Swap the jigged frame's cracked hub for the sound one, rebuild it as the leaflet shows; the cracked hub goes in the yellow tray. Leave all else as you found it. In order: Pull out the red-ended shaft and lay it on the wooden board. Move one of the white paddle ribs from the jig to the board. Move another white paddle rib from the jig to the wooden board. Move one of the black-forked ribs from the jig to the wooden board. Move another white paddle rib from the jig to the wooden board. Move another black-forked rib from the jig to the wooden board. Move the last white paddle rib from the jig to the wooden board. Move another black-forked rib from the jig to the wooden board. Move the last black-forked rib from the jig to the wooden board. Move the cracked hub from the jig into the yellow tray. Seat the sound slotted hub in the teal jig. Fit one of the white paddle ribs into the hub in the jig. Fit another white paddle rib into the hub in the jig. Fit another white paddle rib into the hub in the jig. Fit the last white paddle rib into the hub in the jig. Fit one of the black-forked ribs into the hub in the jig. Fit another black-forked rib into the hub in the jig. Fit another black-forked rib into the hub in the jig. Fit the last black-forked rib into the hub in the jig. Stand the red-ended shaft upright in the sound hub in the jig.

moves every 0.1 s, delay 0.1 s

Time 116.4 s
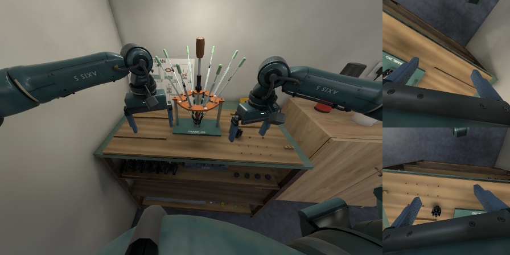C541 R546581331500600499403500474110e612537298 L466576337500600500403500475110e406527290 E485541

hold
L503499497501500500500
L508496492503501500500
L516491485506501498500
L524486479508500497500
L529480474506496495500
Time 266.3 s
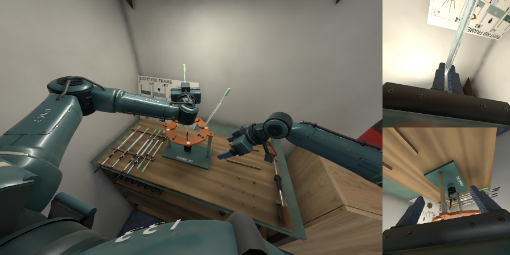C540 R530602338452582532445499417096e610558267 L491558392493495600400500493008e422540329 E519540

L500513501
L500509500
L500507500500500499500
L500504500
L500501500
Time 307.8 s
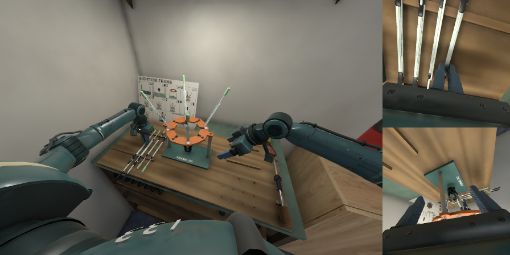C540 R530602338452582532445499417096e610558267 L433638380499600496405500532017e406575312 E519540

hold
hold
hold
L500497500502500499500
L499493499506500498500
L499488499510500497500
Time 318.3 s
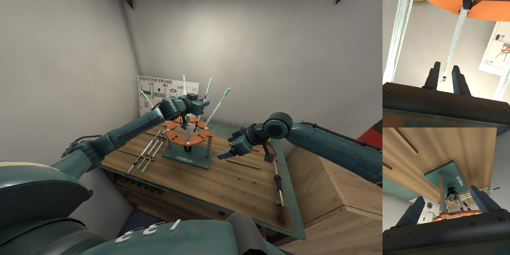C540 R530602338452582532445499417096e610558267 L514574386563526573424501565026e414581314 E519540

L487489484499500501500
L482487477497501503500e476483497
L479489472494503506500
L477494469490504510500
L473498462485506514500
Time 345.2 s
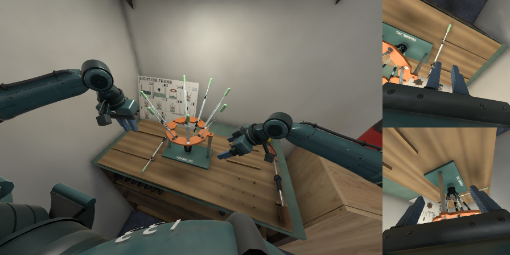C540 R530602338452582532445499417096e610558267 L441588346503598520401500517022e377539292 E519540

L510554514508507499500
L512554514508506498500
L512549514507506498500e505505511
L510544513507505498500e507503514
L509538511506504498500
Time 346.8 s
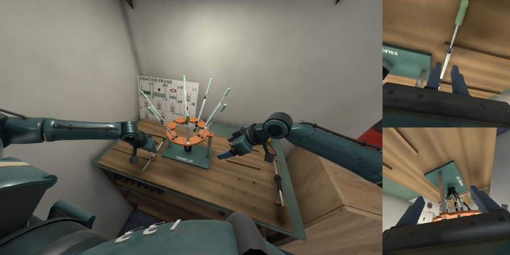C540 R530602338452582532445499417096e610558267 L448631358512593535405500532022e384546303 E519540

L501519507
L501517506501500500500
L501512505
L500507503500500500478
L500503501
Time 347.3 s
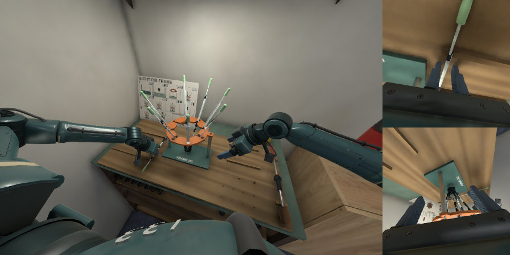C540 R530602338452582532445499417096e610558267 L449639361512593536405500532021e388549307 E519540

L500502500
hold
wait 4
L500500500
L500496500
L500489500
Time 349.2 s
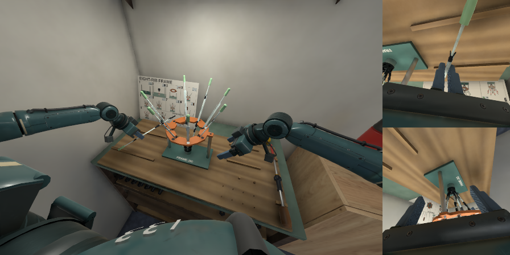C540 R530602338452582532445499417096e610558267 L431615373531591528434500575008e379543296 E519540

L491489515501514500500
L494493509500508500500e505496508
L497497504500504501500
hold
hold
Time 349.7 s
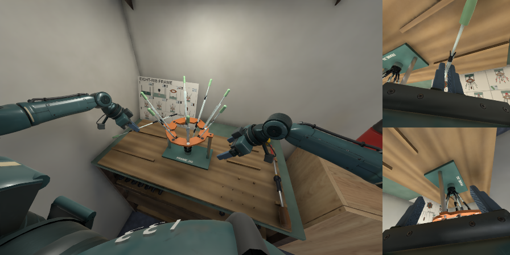C540 R530603338452582532445499417096e610559267 L427612379535591521449500586008e381543299 E519540

hold
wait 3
L499500500
hold
hold
hold
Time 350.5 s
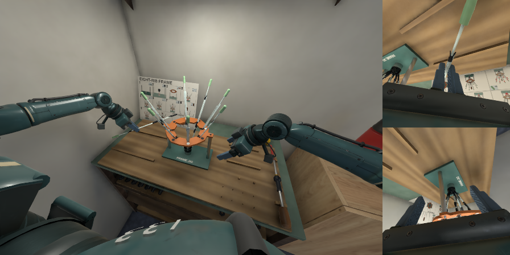C540 R530603338452582532445499417096e610559267 L427612379535591521449499586008e381543299 E519540

L499498503500503500500
L497495508499506500500
L494488514499512501500
L490479520499517503500
L490468525499523506500
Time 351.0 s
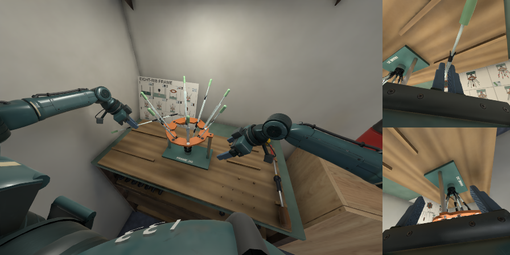C540 R530603338452582532445500417096e610559267 L424607384537592514464500593008e386542305 E519540

L491460527499527508500e538486538
L495454526499528511500e546480539
L500448523500527513500e551477535
L507447518501525515500e552475528
L512447515503524516500e550473521
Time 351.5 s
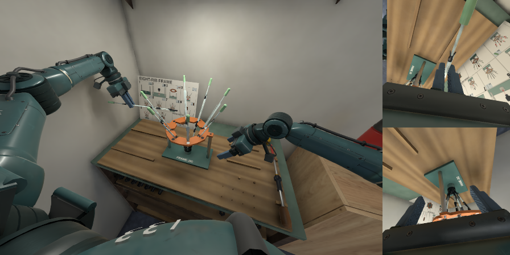C540 R530602338452582532445500417096e610558267 L423581397521598497514500599008e410531323 E519540

L519450510504522518500
L525451506506520519500
L531455500508517520500
L535459495510514520500
L539465490511512520500e503472491
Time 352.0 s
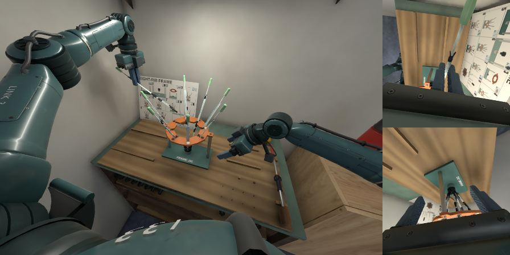C540 R530602338452582532445499417096e610558267 L438555399486599508548500588008e422516324 E519540

L541470486511510520500e507473490
L543476481512508520500
L544481478513506519500
L544486476513506518500
L542493475512506517500
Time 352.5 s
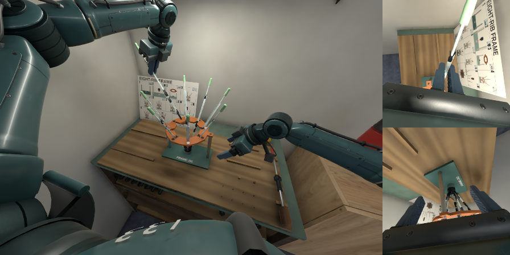C540 R530602338452582531445499417096e610558267 L464542387453579538562500578008e428504321 E519540

L536504478511505515500e523489499
L528514483509503511500
L515524492505502506500
L504531499
L499527502
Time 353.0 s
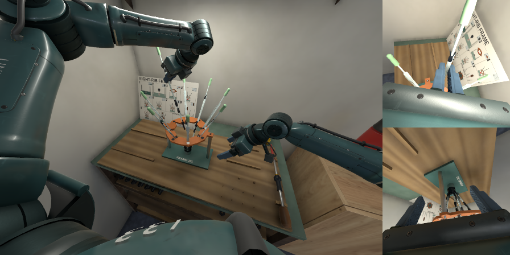C540 R530602338452582532445499417096e610558267 L473551382444567549566500575008e436504322 E519540

L499517501
L500508499
hold
hold
L501504499
L501510498499500500500
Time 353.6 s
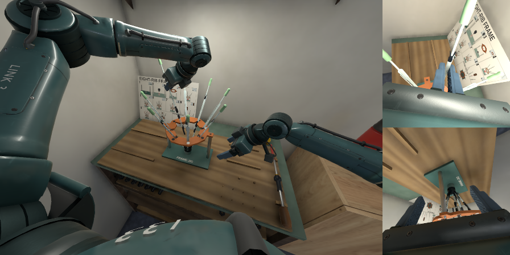C540 R530602338452582532445499417096e610558267 L473557382444567549566500575008e436506324 E519540

L502518496
L502524495499500500500e503507503
L502526496e503507503
L501524498
L500519499499500499500
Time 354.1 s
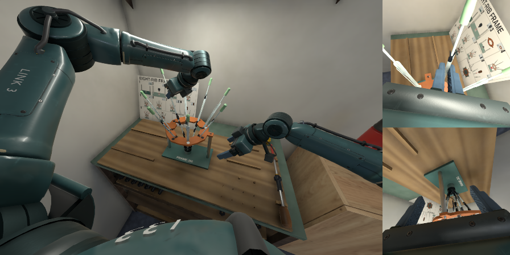C540 R530602338452582532445499417096e610558267 L474567380444568548566501575008e437510325 E519540

L500514500
L500510500
L500507500
L500504500
hold
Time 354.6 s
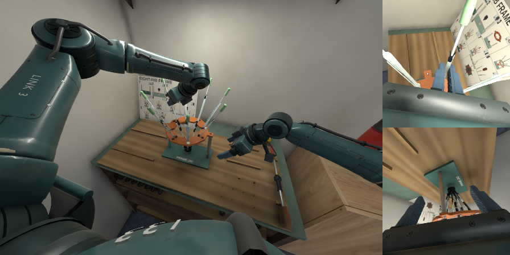C540 R530602338452582532445499417096e610558267 L474573380445569547566501575008e437513327 E519540

hold
hold
R503498497499497498460 L500504500
R507496494498494497460 L499507501499500499500
R514492490497489494460 L497509503498500498500
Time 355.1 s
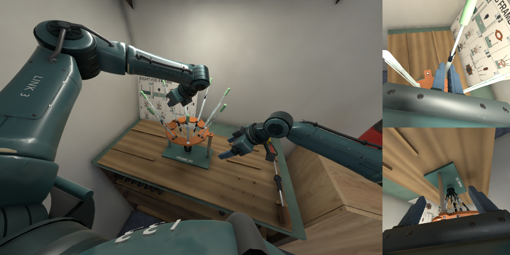C540 R532601337452583528448500414080e610557267 L474575380445569547566501575008e437514327 E519540

R520489484496484491460 L494508505497500496500
R527487479495479487463 L494506505497500496500
R532489475495476484500 L496505504498500497518
R533494474496474483500e506480496 L498503502499500498500
R533499474497473482500 L499502501
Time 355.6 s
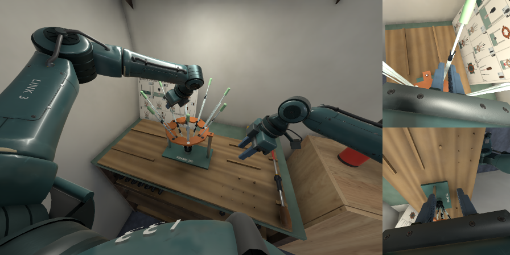C540 R546596326468594506486501401035e613549265 L471579382449574543566501575019e434516327 E519540

R532503475499473481500
R532507476501473481500
R532509477503473481500
R531510478504474481500 L501498500
R529512479506474482500 L503495497
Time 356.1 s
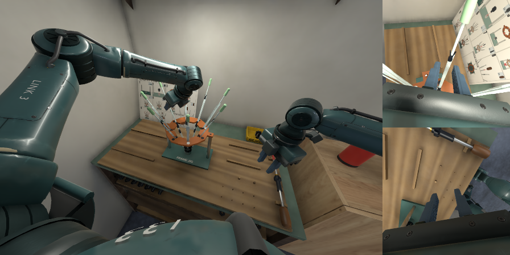C540 R564600313501600501536500407034e618544260 L471579382449574544566501575026e434516327 E519540

R528514480508474483500 L507490494
R526516481510474484500e516498473 L512481490497498496500
R524519481511474486500 L514473488493496491500e499489495
R521522481512474487500 L512471489488494483500e492490495
R518526481513473488500 L510471491483492477500e486495496
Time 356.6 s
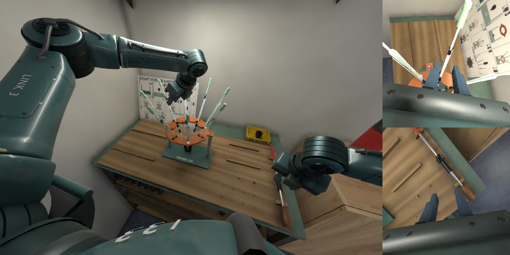C540 R577609302523593527577500436034e626544244 L477568377458585533561500579026e433511325 E519540

R515529484514474490500 L506473494481490473500e484501497
R513531488514477493500 L503475495482489472500
R511531496511483495500 L497474492485486473500
R508528504507489497500 L489473489487481475540
R506522508 L479474487491477477540
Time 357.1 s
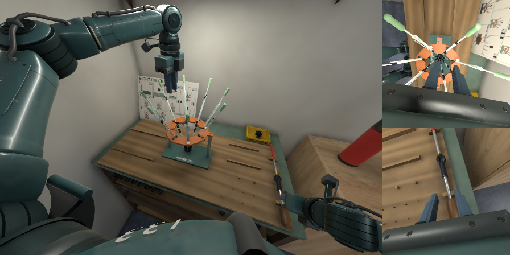C540 R584625298519582554595500468034e629551226 L477553372503600499539500592030e421513323 E519540

R504514508 L470475484494473481540
R501506505500500500500 L461476480497470485540e447505472
L456480479499468488540e446508466
L454491477500468490539e447517462
L456504476500469490500
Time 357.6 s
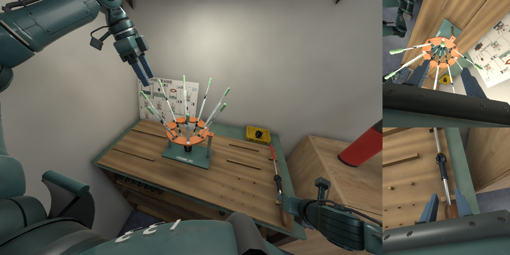C540 R585629300518582555595500469034e629553228 L456542362530595506483499599075e392519307 E519540

R501500500 L466524477501475491500
L478541480502483491500
L491553484503491492500
L500556488503497493500
L506557490502501494500
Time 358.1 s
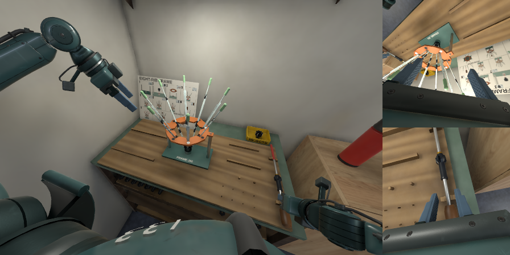C540 R585629300518582555595500469034e629552227 L446564352542589520456500590096e375538287 E519540

L509556492502503495500
L510556493502504495500
L509555493502504495500
L508547493502503496500
L506539494502502497500
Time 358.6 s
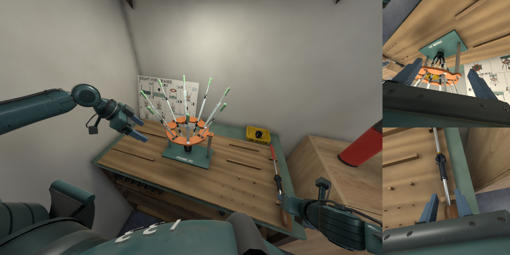C540 R585629300518582555595500469034e629552227 L451593348551584520462501592096e372543281 E519540

L504528496502502498500
L503517498501501498500
L502508499
L500503500
hold
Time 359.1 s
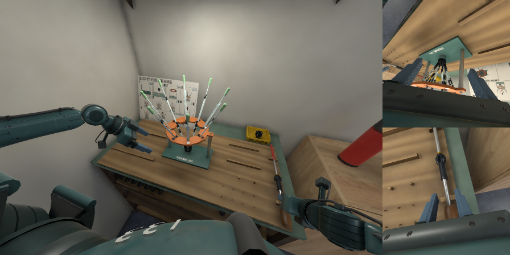C540 R585629300518582555595500469034e629552227 L452602346554582521463500593096e372543281 E519540

hold
R500503502
R501507505
R502512508
R503515511
R503515511
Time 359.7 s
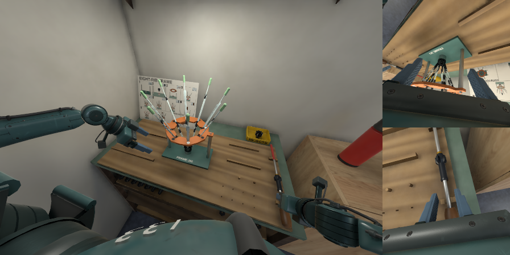C540 R586634303518582555595500469034e628555231 L452602347554582521463500593096e372543281 E519540

R503513509
R502509506
R501506504500500500466
R501503502
R501501501
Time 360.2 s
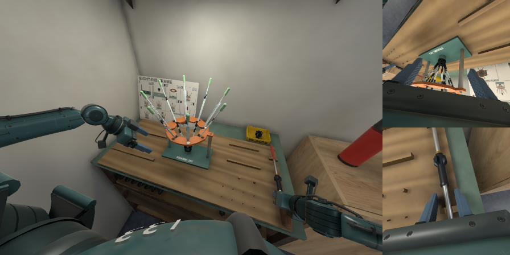C540 R587638306518582555595500469028e627557234 L452602347554582521463500593096e372543281 E519540

hold
R500500500
hold
hold
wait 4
R500496500
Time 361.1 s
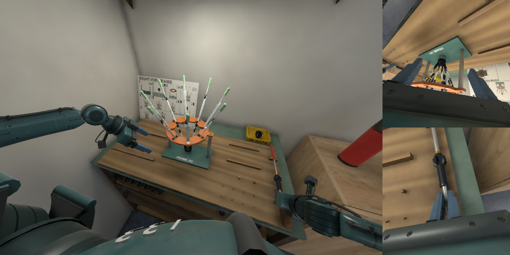C540 R587638307518582555595500469009e627557234 L452602347554582521463500593096e372543281 E519540

R500490500
R500480500
R499473500
R494470498498502501500
R489471496495505502500
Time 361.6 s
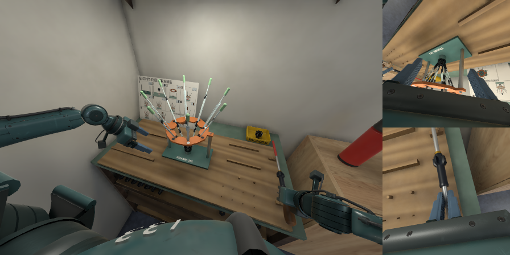C540 R586627306518583553595500468009e628552232 L452602347554582521463500593096e372543281 E519540

R485472494493506503500
R483474494492507503500e497487518
R482476495492508503500e495486523
R483479497492508504500e495490520
R487485498494506503500e496493515
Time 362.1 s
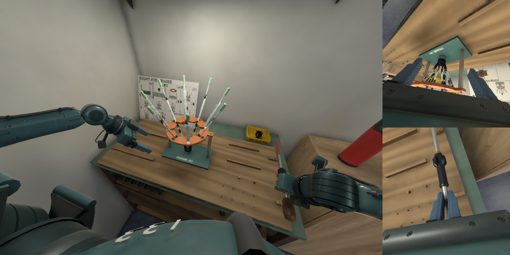C540 R577614303519591538589500455009e627546240 L452602346554582521463500593096e372543281 E519540

R492491499497503502500
R496496499499501501500
R499498500
hold
hold
hold
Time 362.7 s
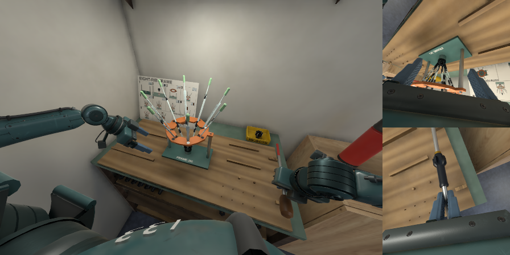C540 R575611303518592534588500453009e626544243 L452602347554582521463500593096e372543281 E519540

R498496500498502500500
R494490500496505502500
R487482501493508505500
R481474502489512507500
R476465508486516510500
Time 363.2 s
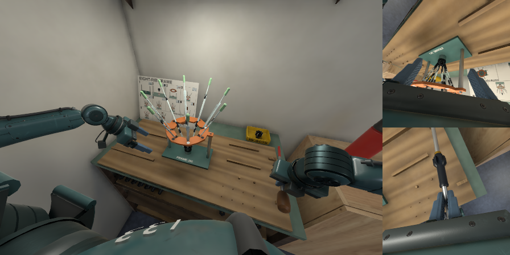C540 R570604303516596522581500442009e623541250 L452602347554582521463500593096e372543281 E519540

R472459514484519514500 L500500500
R471455520486520515500
R472454525488520514500
R475455529490520513500
R477455532492520513500e479484523
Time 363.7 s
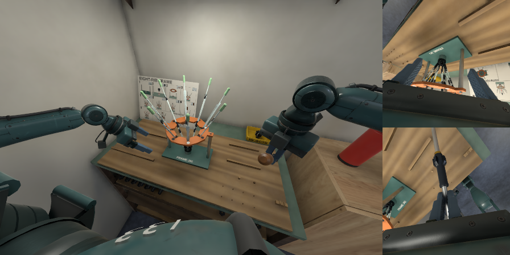C540 R555580315492600494554499416009e613533266 L452602346554582521463500593096e372543281 E519540

R479455534495519513500e479482520
R480454534496519512500
R482453534497520512500
R483453534498520511500
R484452533499520511500
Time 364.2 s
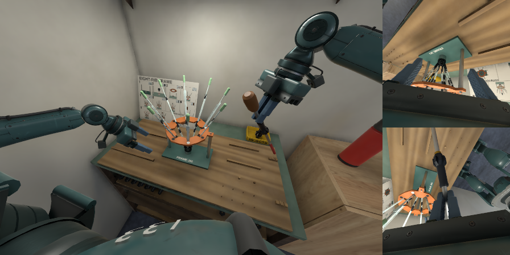C540 R544555333467594493520500402009e601525276 L452602346554582521463500593096e372543281 E519540

R484450532500520511500e476479512
R484449531500521511500e476477508
R484449530501522511500e476477506
R484448528503523511500e478478504
R482446526504525512500e481478500
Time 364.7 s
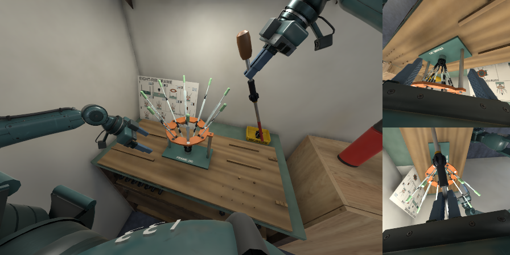C540 R536527350449585510480500402009e587513281 L452602346554582521463500593096e372543281 E519540

R478447523505528513500e487478496
R473451520507529513500
R465460516509530512500
R456474512509530511500
R450493511508526509500e492486495
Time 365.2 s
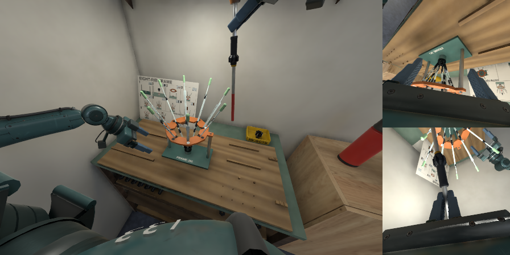C540 R518504361448569550431500427009e582503278 L452602347554582521463500593096e372543281 E519540

R447509510507521506500e484487499
R449520509506516504500e478490502
R453526507506514503500e475492503
R462530505505511502500e477495504
R471534503503508501500e482498504
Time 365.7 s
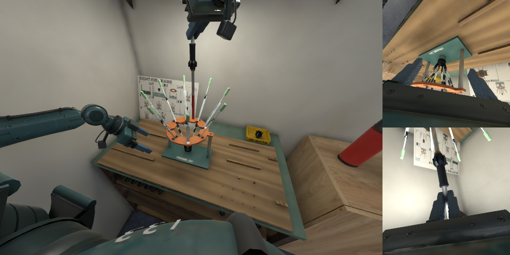C540 R493514365462559571412500452009e571497279 L452602346554582521463500593096e372543281 E519540

R484538501501504501500e492503505
R495539500
R501537500500500500500
R501533500
R500525500
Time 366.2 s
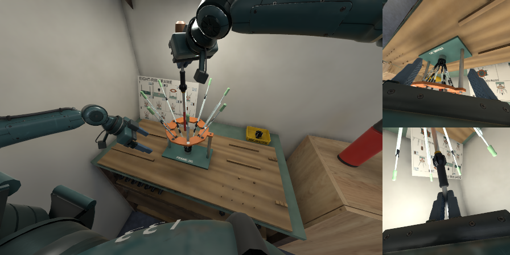C540 R488534365464557573410500456009e570501281 L452602346554582521463500593096e372543281 E519540

R500517500
R501509499
Re499498499
hold
hold
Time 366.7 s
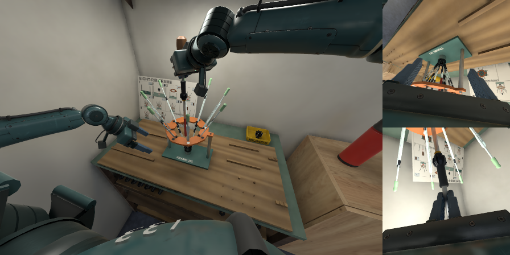C540 R489538365464558573410500456009e571502282 L452602346554582521463500593096e372543281 E519540

R501504500
R503509499
R506516498499500500500
R507522498
R506524498499500500500
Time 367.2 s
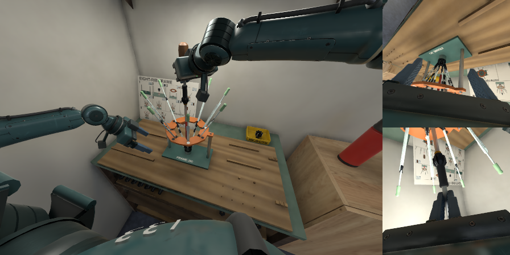C540 R491545365464558573410500456009e573504282 L452602346554582521463500593096e372543281 E519540

R503523498e503506502
R502518499e501504502
R500512500e500504502
R500509500e500504502
R500508500e500503502
